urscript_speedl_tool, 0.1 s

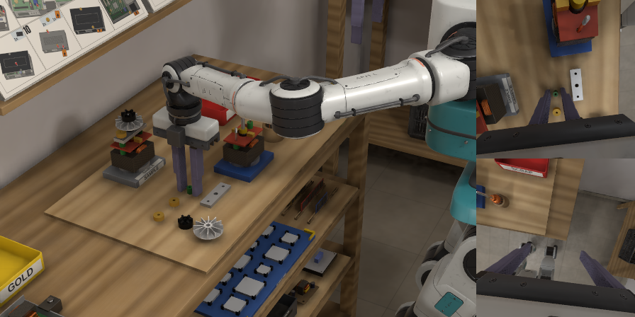R 283 750 1736, 0 100 0, 46 0 89, 128. L -125 931 1355, 0 100 0, 87 0 -50, 26. Base. Camera 955, -1 54 84, 100 3 0

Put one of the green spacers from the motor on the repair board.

speedl(in_tool([0.000, 0.000, 0.000, 0.00, 0.00, 0.00]), a=5) # right
rq_move(0) # right
speedl(in_tool([0.000, 0.000, 0.000, 0.00, 0.00, 0.00]), a=5) # left
rq_move(203) # left
set_base([0.000, 0.000, 0.00])
